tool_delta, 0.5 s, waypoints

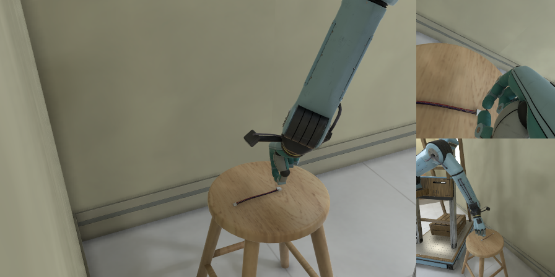R 136 666 917, -4 100 -1, -11 0 99, 0, tips 18 36 106, 19 55 108, 7 44 64, -10 42 57, -22 41 52. Camera 1154, -2 51 86, 100 4 0

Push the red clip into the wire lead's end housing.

R493510500500501491500t501504498i501497498m500500500r500500500l501499501
